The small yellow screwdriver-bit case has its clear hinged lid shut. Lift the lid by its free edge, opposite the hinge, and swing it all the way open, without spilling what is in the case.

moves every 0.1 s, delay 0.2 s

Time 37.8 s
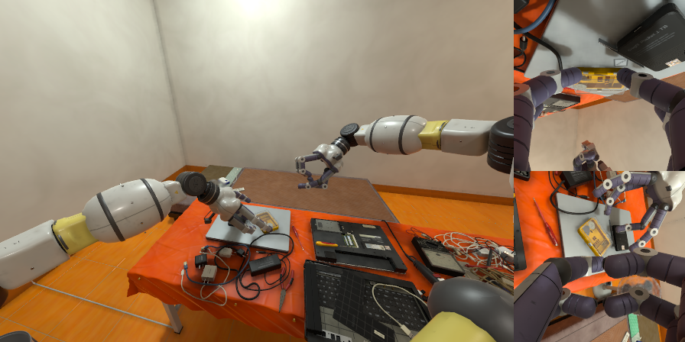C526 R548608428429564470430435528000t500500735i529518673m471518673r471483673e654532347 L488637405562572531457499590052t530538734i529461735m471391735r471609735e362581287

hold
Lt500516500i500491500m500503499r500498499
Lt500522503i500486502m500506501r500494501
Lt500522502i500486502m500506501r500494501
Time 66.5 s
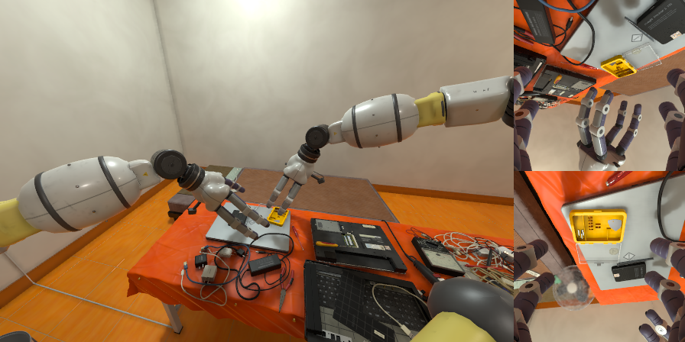C526 R524622423466593516458501409156t530409734i529591735m471591735r471409735e640505341 L483612387563572529458500591202t530617735i529383734m471383734r471617734e348566279

hold
hold
hold
hold
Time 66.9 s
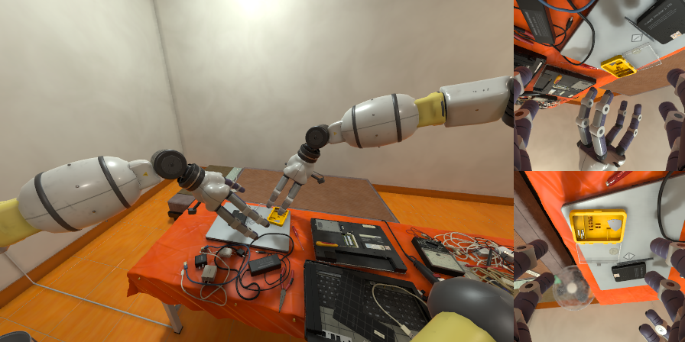C526 R524622423466593516458501409156t530409734i529591735m471591735r471409735e640505341 L483612387563572529458500591202t530617735i529383734m471383734r471617734e348566279

done
